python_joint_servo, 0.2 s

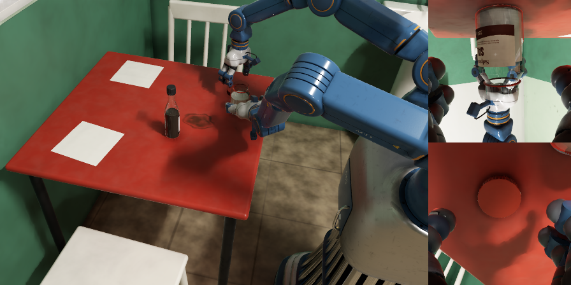R joints 20 60 -16 57 -4 55 -82, 558 -449 811, 0 0 -100, 55 84 0, 78, tips 0 -51 116, 15 50 117, -15 50 117. L joints -16 79 12 91 -40 -33 -104, 493 -269 819, 37 -84 -41, 91 41 0, 92, tips 0 58 116, 15 -57 117, -15 -57 117. Torso joints 157. Camera 410 752 1558, 13 -73 -67, -97 -22 5
right.servo_j([0.357, 1.053, -0.285, 0.987, -0.076, 0.954, -1.432])
right.gripper.move(0.078)
right.move_thumb(0.000, -0.051, 0.116)
right.move_index(0.015, 0.050, 0.117)
right.move_middle(-0.015, 0.050, 0.117)
left.servo_j([-0.283, 1.379, 0.205, 1.594, -0.700, -0.577, -1.817])
left.gripper.move(0.092)
left.move_thumb(0.000, 0.058, 0.116)
left.move_index(0.015, -0.057, 0.117)
left.move_middle(-0.015, -0.057, 0.117)
torso.move(0.157)

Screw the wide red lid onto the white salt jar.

right.servo_j([0.377, 1.103, -0.278, 0.956, -0.075, 0.931, -1.436])
right.gripper.move(0.055)
right.move_thumb(0.000, -0.039, 0.116)
right.move_index(0.015, 0.037, 0.117)
right.move_middle(-0.015, 0.038, 0.117)
left.servo_j([-0.310, 1.458, 0.224, 1.453, -0.726, -0.517, -1.777])
left.gripper.move(0.084)
left.move_thumb(0.000, 0.055, 0.116)
left.move_index(0.015, -0.053, 0.117)
left.move_middle(-0.015, -0.051, 0.117)
